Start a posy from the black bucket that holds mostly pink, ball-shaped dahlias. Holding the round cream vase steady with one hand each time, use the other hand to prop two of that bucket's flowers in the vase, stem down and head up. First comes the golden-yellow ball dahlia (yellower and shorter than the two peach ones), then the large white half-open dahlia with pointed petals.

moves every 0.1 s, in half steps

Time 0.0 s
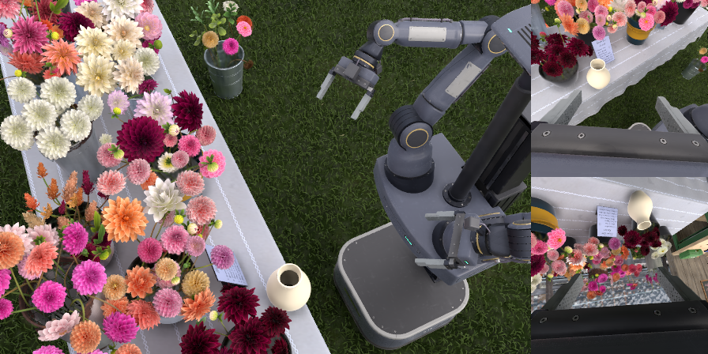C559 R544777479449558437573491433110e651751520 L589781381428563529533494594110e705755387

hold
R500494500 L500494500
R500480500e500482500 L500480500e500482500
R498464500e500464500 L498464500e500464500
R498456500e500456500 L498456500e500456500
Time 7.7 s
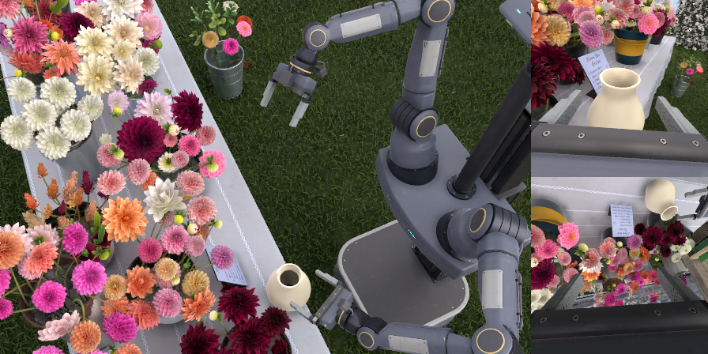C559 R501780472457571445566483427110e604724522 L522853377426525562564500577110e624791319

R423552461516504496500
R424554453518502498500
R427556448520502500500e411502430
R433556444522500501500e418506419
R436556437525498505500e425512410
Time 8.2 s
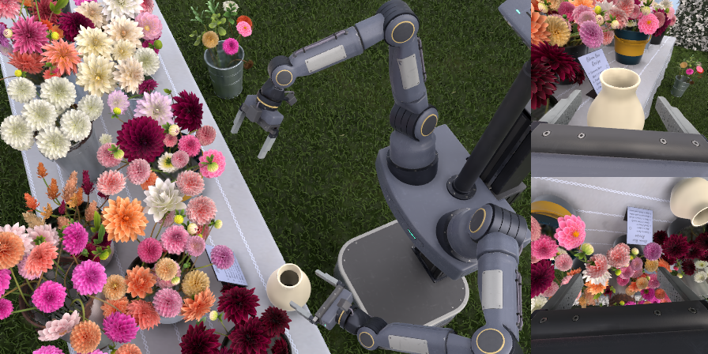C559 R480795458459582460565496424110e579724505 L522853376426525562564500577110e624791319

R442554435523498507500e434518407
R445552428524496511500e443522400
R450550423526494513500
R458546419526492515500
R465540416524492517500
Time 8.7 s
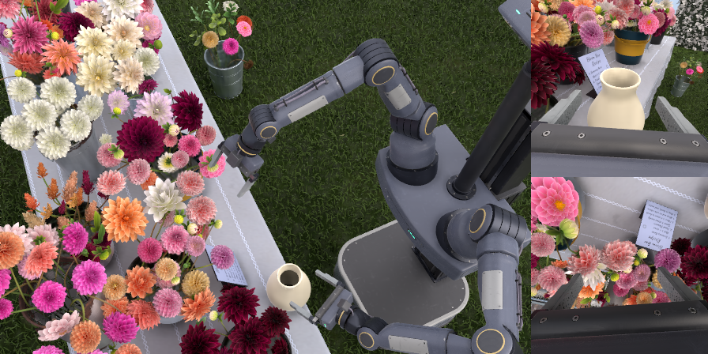C559 R466809439452585476568519429110e564731478 L522853376426525562564500577110e624791318

R471536415523490519500e485538393
R477532412521486520500e495542396
R485530407521484520500e500546401
R491526408521486522500
R497522412517484522500
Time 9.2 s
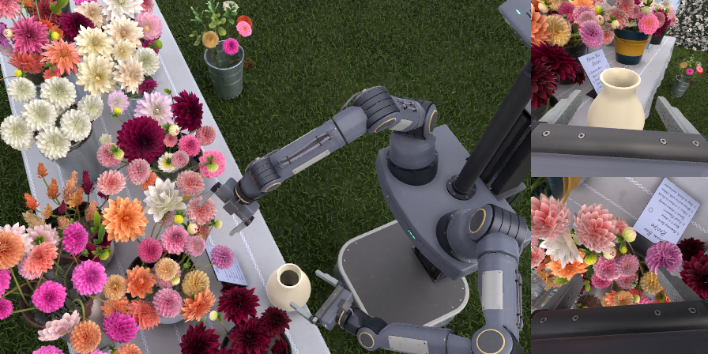C559 R460818411438577487570547447110e563742450 L522853376426525562564500577110e624791318

R504520415515484520500
R506520419514484518500
R511518422512484517500
R512514432510486515500
R515512440510486513500
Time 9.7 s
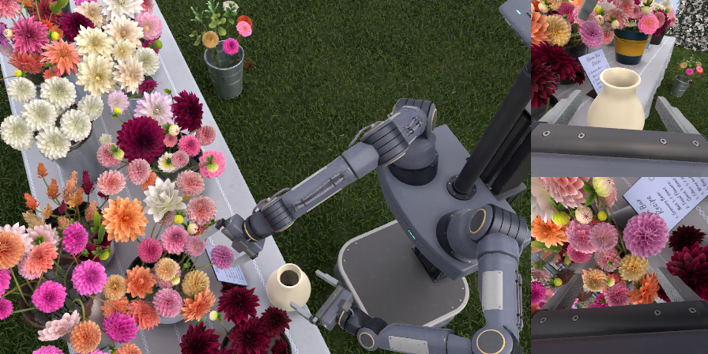C559 R462823389428568486568564464110e568754433 L522853376426525562564500577110e624791318

R516510446507486511500
R515508458505490509500
R512506468505492507500
R509504479503494506500
R506502487500496504500
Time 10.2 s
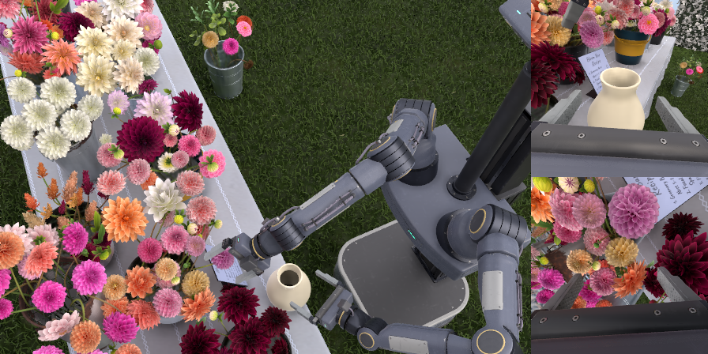C559 R465826379425564484566570473110e572760426 L522853376426525562564500577110e624791318

hold
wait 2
R500498504
hold
R501496506
hold
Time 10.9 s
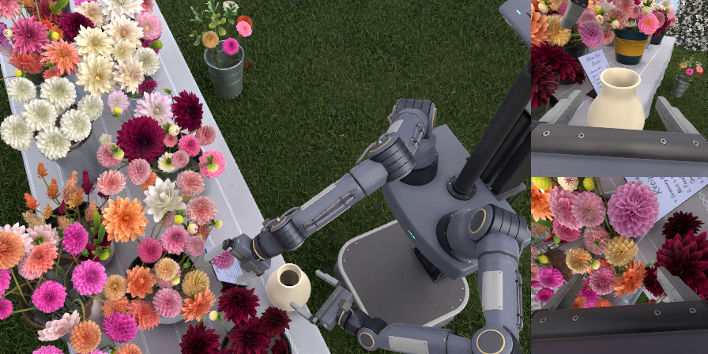C559 R465826379425564483565571473110e573760426 L522853376426525562564500577110e624791318

hold
R502498504
hold
R500500504500500500497 L500498504
R492510501 L493500509
R482522498e484532488 L486504516
R471534495 L478506521
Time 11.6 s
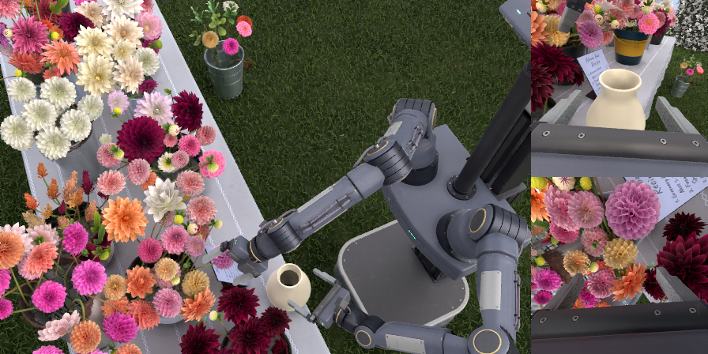C559 R462829378425564483566571473107e571763425 L520854378426524562564500577110e622792319

R463542494500500500497 L475506523
R459546495 L473506525
R459542495498500500497 L475506525
R461536495 L478506521
R463532494500500502497 L484504518
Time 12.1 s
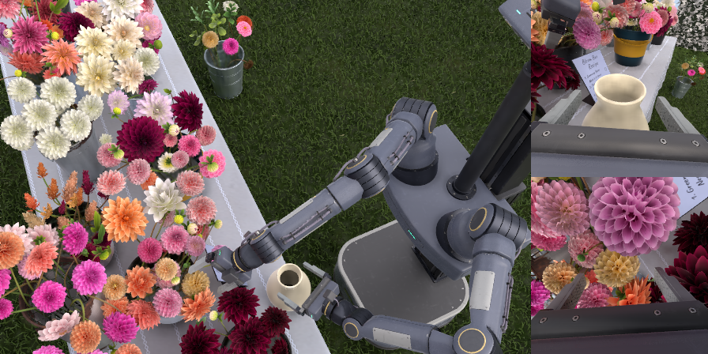C559 R451841376425564483566570473098e560777424 L513856384426525562564500577110e616796321

R469524496 L488502514
R475520497500500500497 L488502514
R482514498 L488502514
R484514500498500500497 L490502513
R484512500 L489502511
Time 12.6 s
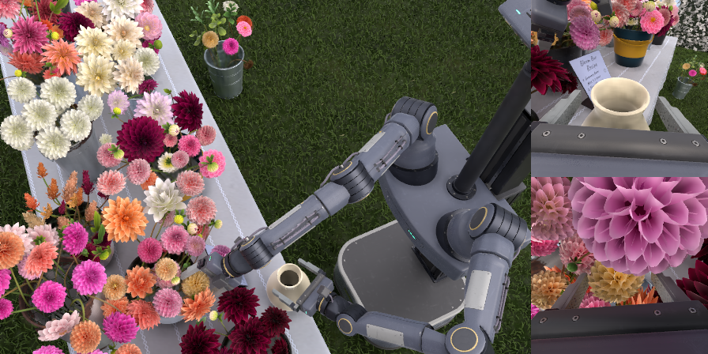C559 R444846375425564484565570472092e553788426 L509857387426524562564500577110e612799322

R486510500500500500497 L489502511
R492504501 L495502509
R498502502500498500497
hold
R502496504500500502497 L500498502500498500497
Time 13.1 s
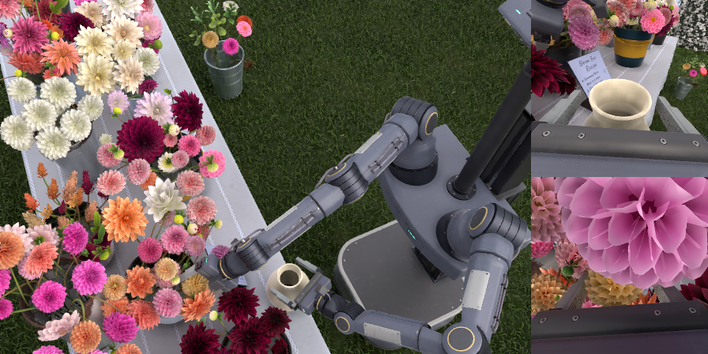C559 R443848374425564483566570473086e550793428 L508857388426524562564500577110e611800323

hold
R502498504500500500497
L502498504500500502497
R502498504498500500497
L502498504500500500497
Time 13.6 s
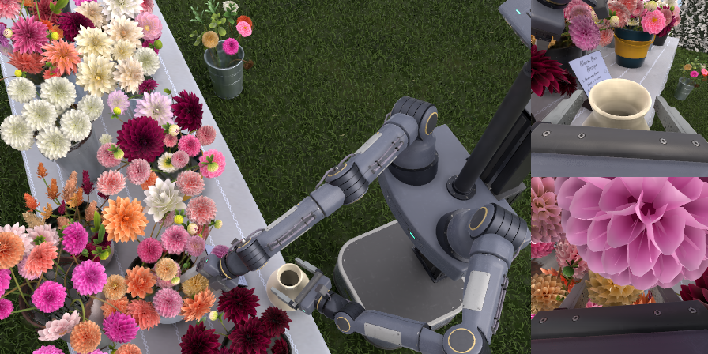C559 R443848374424563483565571473077e550793428 L508857388425524562563500577102e612801322

R502498504500500500497
R502498504 L500498502500500500497
R502498504500500500497
L500498502500500500497
R502498502500500500497
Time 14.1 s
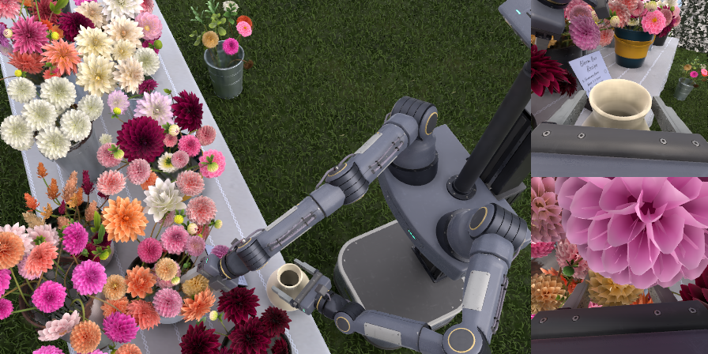C559 R443848374425564483565571473070e550793428 L508857388425524562563500577096e611801322

L502498504498500500497
R502498504
R502498504500500500497 L500498502500500500497
hold
L500498502500500500497
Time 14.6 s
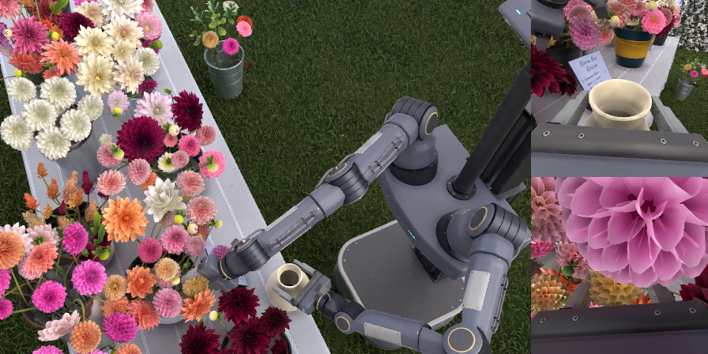C559 R443848374425564484566571473068e550793428 L508857388425524562563500577087e611801322

hold
R502498504498500500497 L502498502500500500497
hold
L502498504500500500497
hold
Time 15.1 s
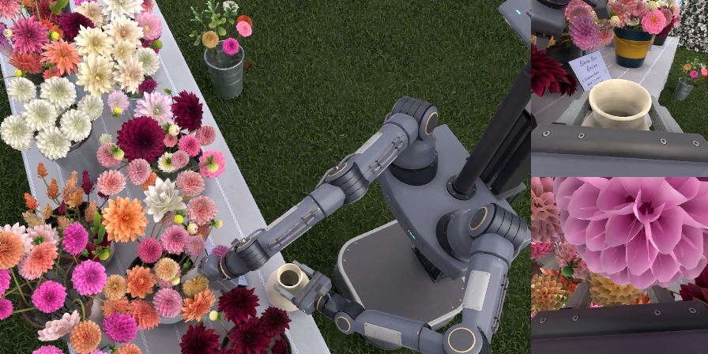C559 R443848374425564483566570473067e550793428 L508857388425524562563500577081e611801322

L500500504500500500497
R502498504500500500497 L500500502
L500498502500500500497
hold
L502498504498500500497
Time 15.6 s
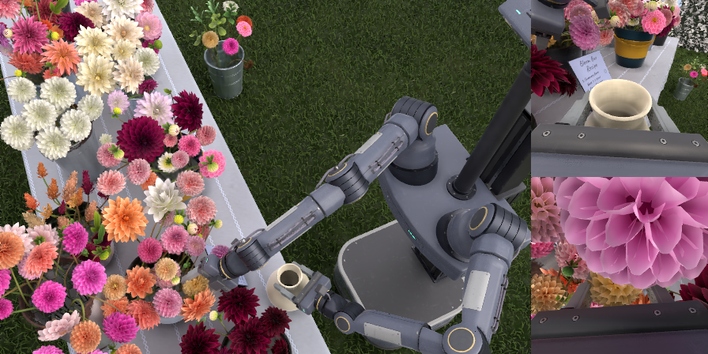C559 R443848374425564483566570473066e550793428 L508857388425524562563500577072e611801322

hold
R502498504500500500497 L502498502500502500497
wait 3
L500498502
hold
R500496504500500502497
hold
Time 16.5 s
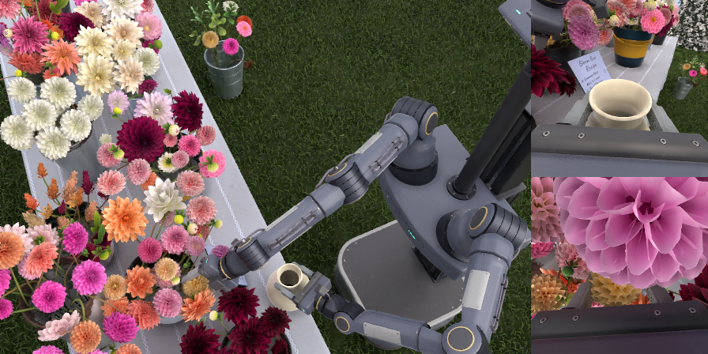C559 R443848374425564483566570473064e550793428 L508857388426524562564500577073e611800323

R502498504
R502498504500500500500
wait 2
R507486509500494500500
R514472512500490500497
R518464512500488500500
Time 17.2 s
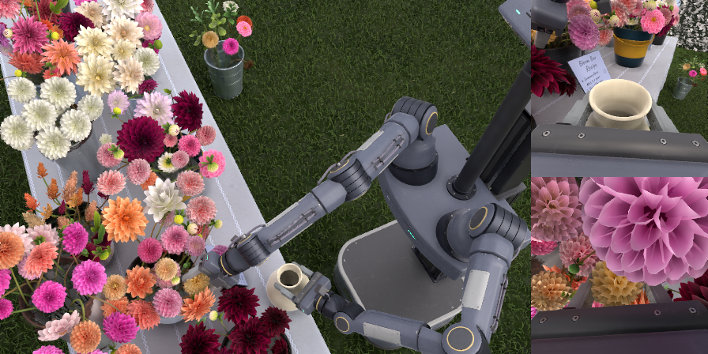C559 R443846375425564481567570475063e551787428 L508857388426524562564500577073e611800323

R518466514500488502500
R522462513500488502500
R528458511500490500500
R531456508500492500500
R535452506500492500500
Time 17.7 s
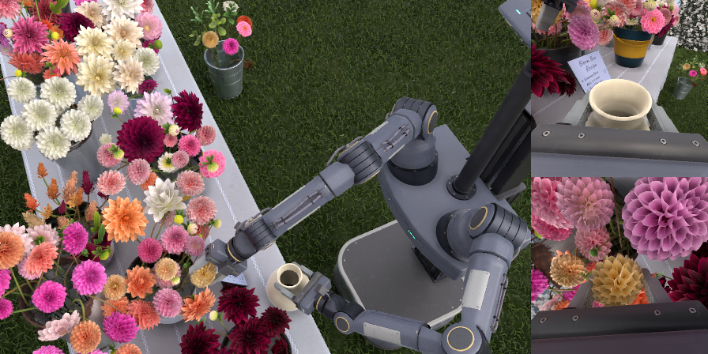C559 R449836377428564473569571482062e556769431 L508857388426524562564500577073e611800323

R539448505500494500497
R541442505500496500500
R545434503500496500500
R548430500
R552428500
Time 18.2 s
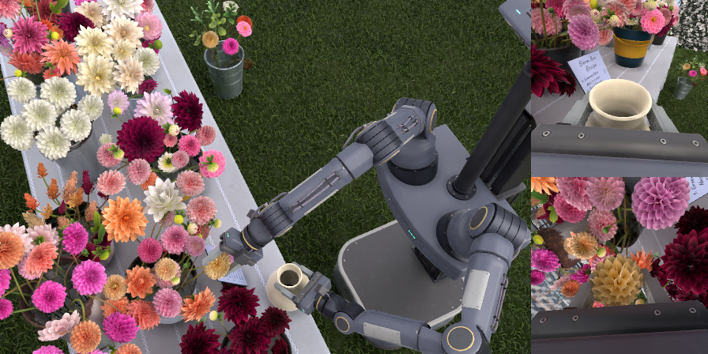C559 R462818377429563469569571486060e566753434 L508857388426524562564500577073e611800323

R554424499
R556418497
R560414497
R569416502502496498497
R576426509503490494500
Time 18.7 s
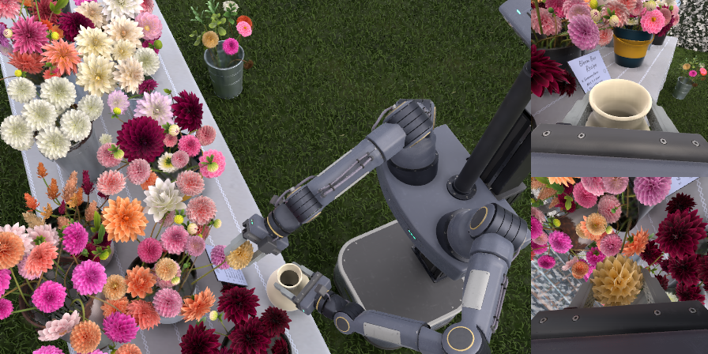C559 R476799376429564469570571486060e582740440 L508857388426524562564500577073e611800323

R583440522503482490500e529442573
R593452533504474487500e520438594
R596460541506472485500
R598464542506470483500
R600468544506468483500
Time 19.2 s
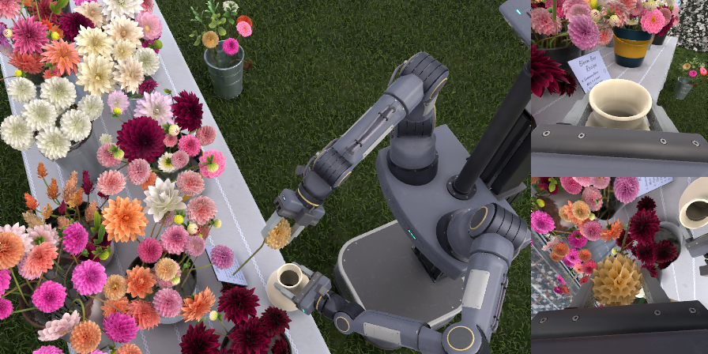C559 R501784383444572459578563504059e589724464 L508857388426524562564500577073e611800323

R600468544506468483500
R602468544506468481500
R596472545506468481500
R570498532506474485497
R544524517506484487500
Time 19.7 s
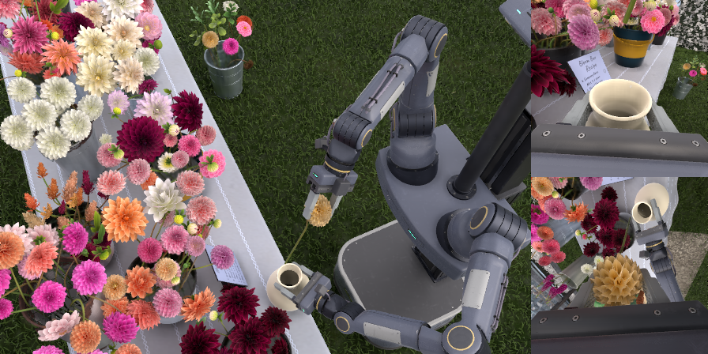C559 R528777395472582450581548533059e591720487 L508857388426525562564500577073e611800323

R516542502505492489500
R498544496
R494528499502500498500
hold
hold
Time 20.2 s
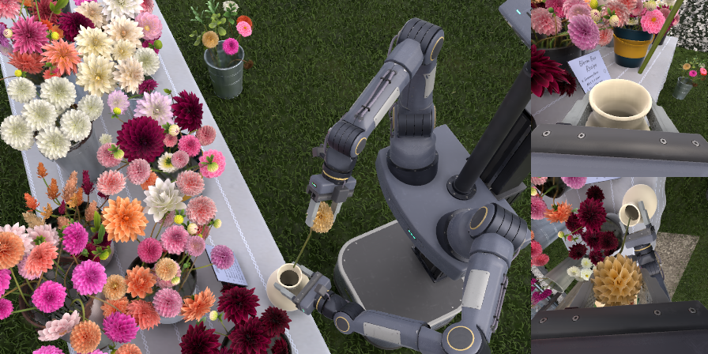C559 R529786395478584451582543537058e589720484 L508857388426524562564500577073e611800323

R502498502
hold
hold
hold
hold
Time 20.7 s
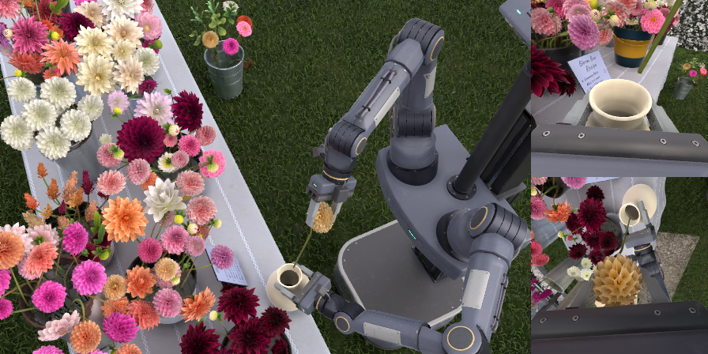C559 R529786395478584451582543537058e589720484 L508857388426524562564500577073e611800323

R502498502
hold
hold
hold
R496518497498500500497
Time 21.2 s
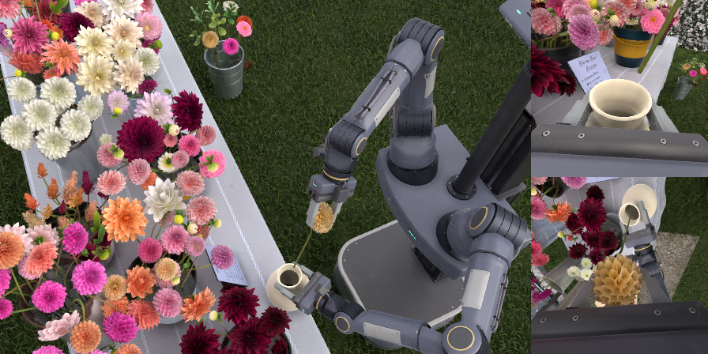C559 R529786395478584451582543537058e589720484 L508857388426524562564500577073e611800323

R491540493
R489554493
R489562493
R491572495
R494580497498500502500
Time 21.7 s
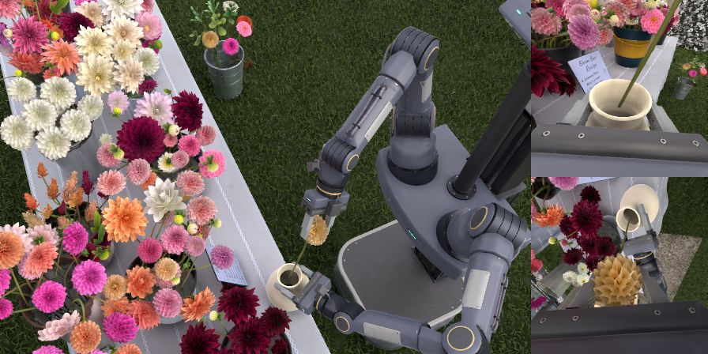C559 R526801392478584451582543536057e585722478 L508857388426524562564500577073e611800323

R494582497
R494582497498498502500
R494584497499498504500
R494582499
R496568499498500502500
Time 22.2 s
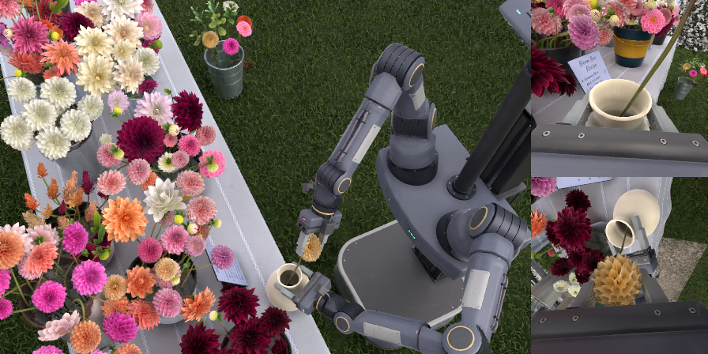C559 R524825390476583449581546537057e576727469 L508857388426524562564500577073e611800323

R498558498496500502500
R500544500496500502500
R500534502498500502500
R500530500499498504500
R500526500497498504527
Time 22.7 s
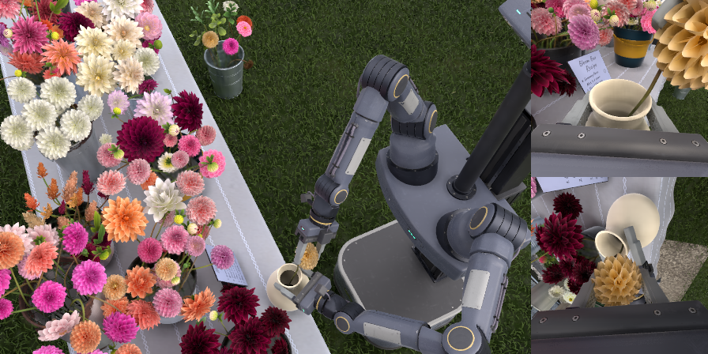C559 R523837390474581448580549536057e568732465 L508857388426524562564500577073e611800323

R500518502
hold
hold
hold
hold
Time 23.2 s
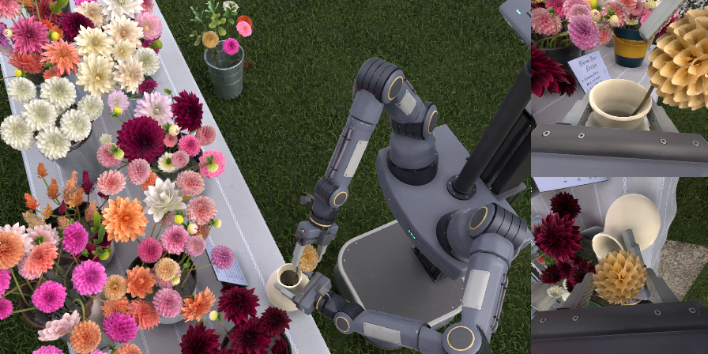C559 R523840390473580447579550536080e565733465 L508857388426524562564500577073e611800323

hold
hold
hold
hold
R508480515500500500526
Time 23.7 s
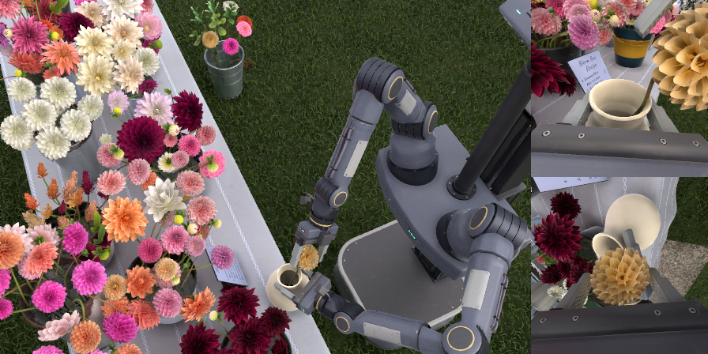C559 R523840390473580447579550536084e565733465 L508857388426524562564500577073e611800323

R514458529
R517444538
R513434541
R505422544
R495412545
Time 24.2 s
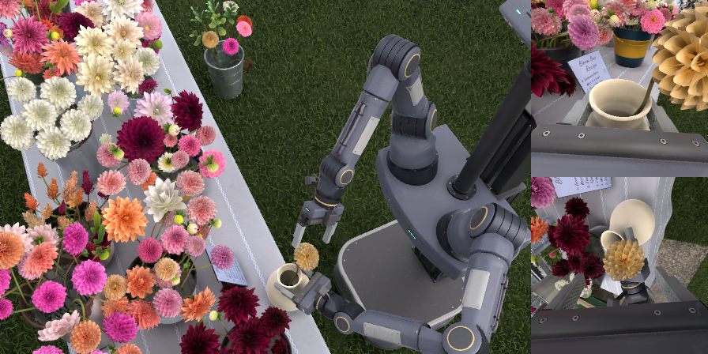C559 R526823399473580447579550536110e577725478 L508857388426524562564500577073e611800323

R485412546502500502500
R473412546502500504500
R451424544503498510500
R429442543504498514500
R412460541506496517500
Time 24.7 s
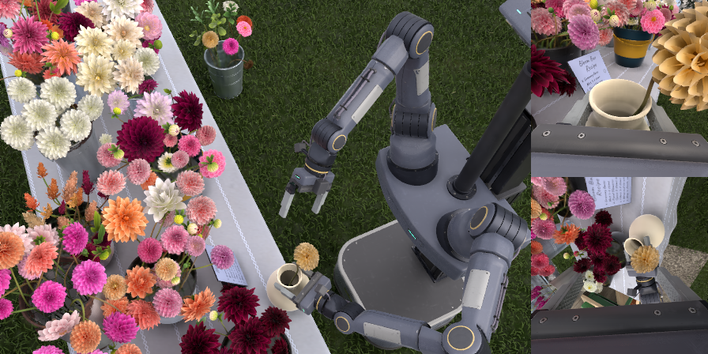C559 R515802411469580448575554538110e584721491 L508857388426524562564500577073e611800323

R406472536507496521500
R401480534507496521500
R400482536507496521500
R404486538505496522500
R402488542505496524500
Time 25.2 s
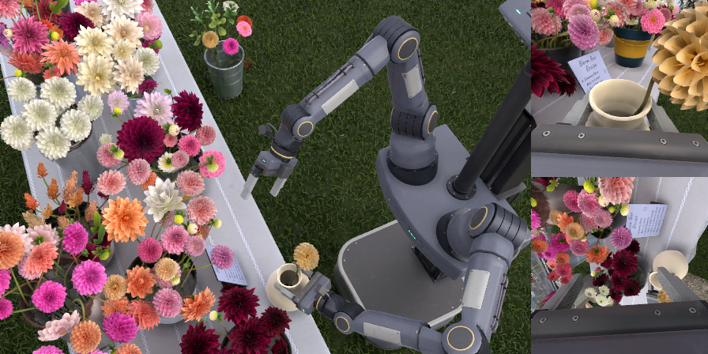C559 R488797421456575451562565545110e575724490 L508857388426524562564500577073e611800323

R404492542507496523500
R401494544507496523500
R405498546507496523500
R405500548505496524500
R407500546505496522500
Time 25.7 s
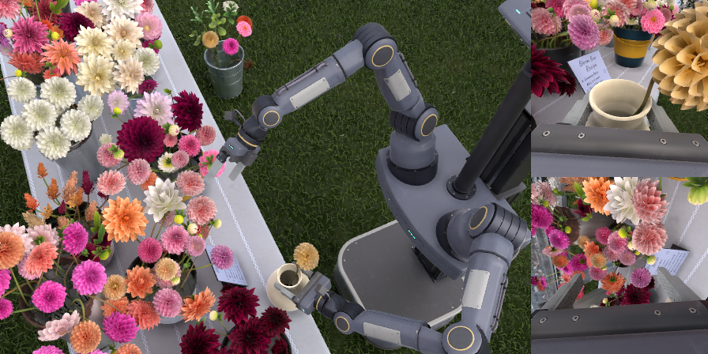C559 R463796432444569454546572551110e562730491 L508857388426525562564500577073e611800323

R405502548507496521500
R411500545507496521500
R415500543505496522500 L502498502
R430500537504498518500
R455498526503498512500
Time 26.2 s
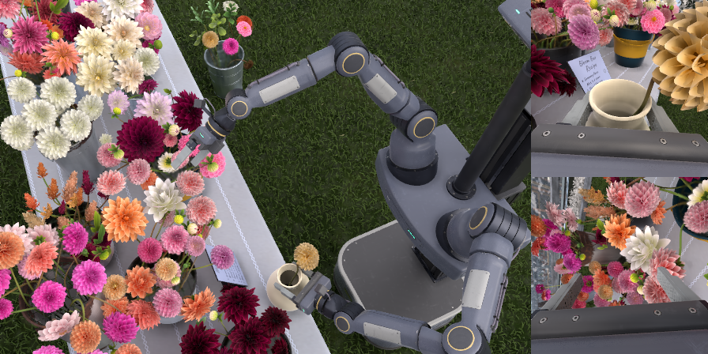C559 R436797445432559455529577557110e549741494 L508857388426525562564500577073e611800323

R479496511
hold
hold
hold
hold
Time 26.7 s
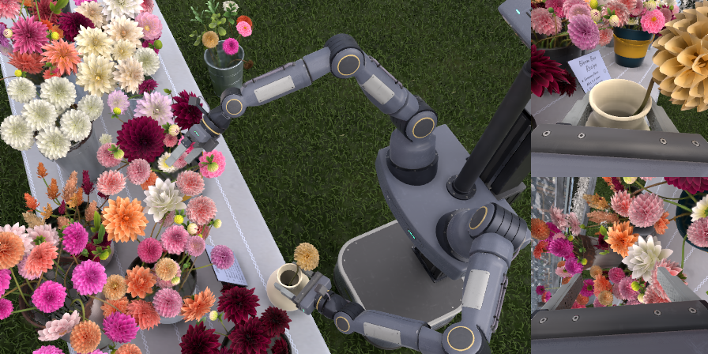C559 R433797446431557455526577558110e547743495 L508857388426525562564500577073e611800323

hold
hold
R504498500
hold
hold
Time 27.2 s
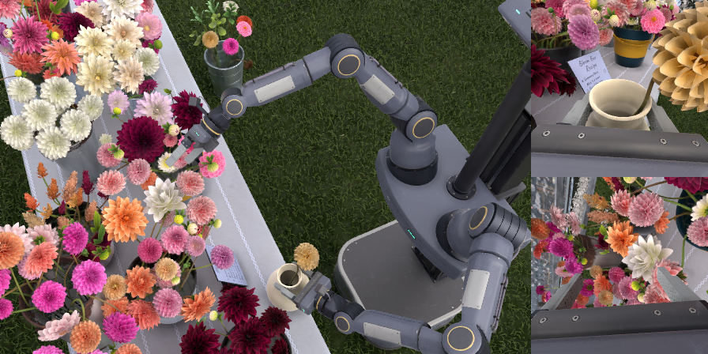C559 R434797446431557455526577558110e547743495 L508857388426525562564500577073e611800323

hold
R500506500506496503500
R496514500515490506500
R492522499521486509500
R488528499526482511500
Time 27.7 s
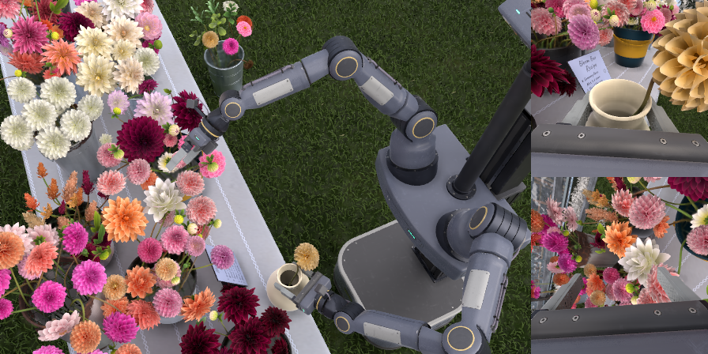C559 R432800446432559457519572567110e545744494 L508857388426525562564500577073e611800323

R488530499528480511500
R488532499528482511500
R488530497528482511500
R488530497528480511500
R486532498528480511500
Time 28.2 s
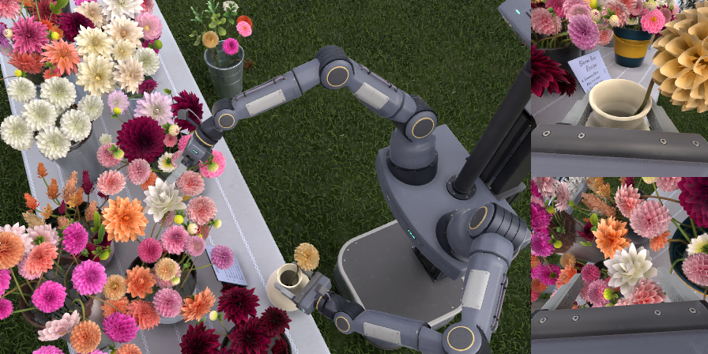C559 R429808445433563460501554584110e540750491 L508857388426525562564500577073e611800323

R483534496526482511500
R474540489517488508500
R466542482508494503500
R465540480504498501500
R474530483
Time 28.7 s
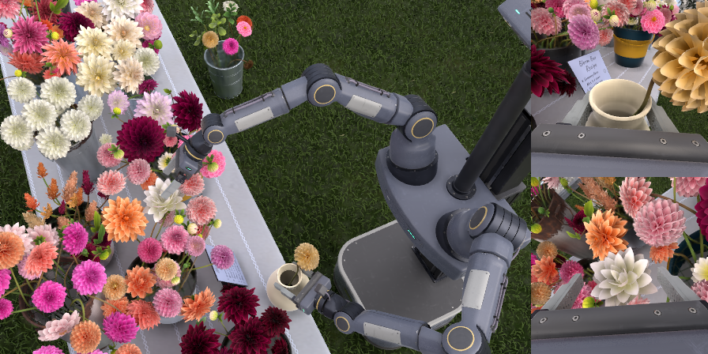C559 R420820441434565463487539591110e532762485 L508857388426525562564500577073e611800323

R487516492
hold
hold
hold
hold
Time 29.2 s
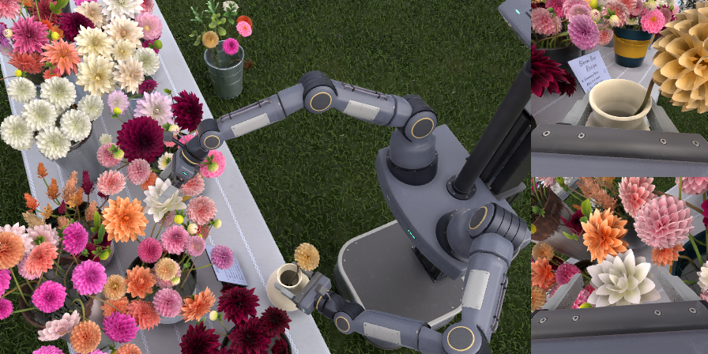C559 R418822440434565463487539591110e530766484 L508857388426525562564500577073e611800323

hold
R502500500
R498502498
R496504497
R496506499
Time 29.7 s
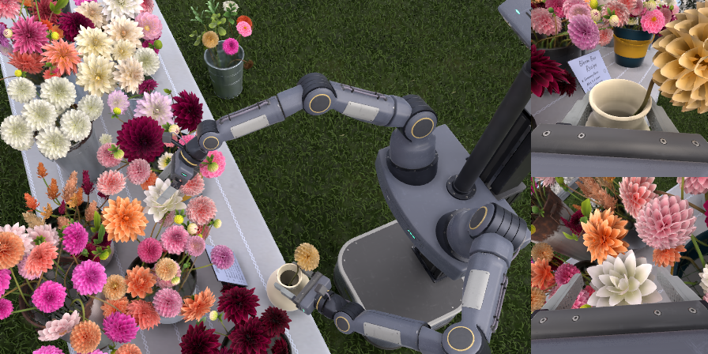C559 R417823439434565463487539591110e530767483 L508857388426525562564500577073e611800323

R496506499
R496506497
R496506497
R496504497
R496506497
